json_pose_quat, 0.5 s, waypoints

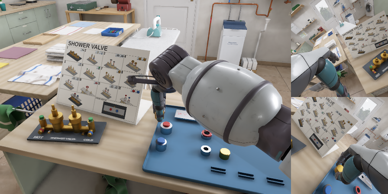R 777 -250 114, 0 -1 -100, 98 19 0, 21, tips 21 38 153, 34 79 155, 9 79 154. L 674 349 314, 0 0 -100, -100 0 0, 119, tips 21 14 152, 30 -130 154, 6 -130 154. Camera 165 -341 547, 84 19 -51, 22 -98 -1
{"right": {"position": [0.777, -0.250, 0.114], "rotation": [0.003, 0.637, 0.771, -0.003], "gripper": 0.021, "thumb": [0.021, 0.038, 0.153], "index": [0.034, 0.079, 0.155], "middle": [0.009, 0.079, 0.154]}, "left": {"position": [0.674, 0.349, 0.314], "rotation": [0.000, 0.707, -0.707, 0.000], "gripper": 0.119, "thumb": [0.021, 0.014, 0.152], "index": [0.030, -0.130, 0.154], "middle": [0.006, -0.130, 0.154]}}

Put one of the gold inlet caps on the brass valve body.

{"right": {"position": [0.755, -0.055, 0.145], "rotation": [0.001, 0.502, 0.865, 0.001], "gripper": 0.006, "thumb": [0.022, 0.065, 0.144], "index": [0.031, 0.064, 0.150], "middle": [0.008, 0.067, 0.148]}, "left": {"position": [0.673, 0.349, 0.314]}}
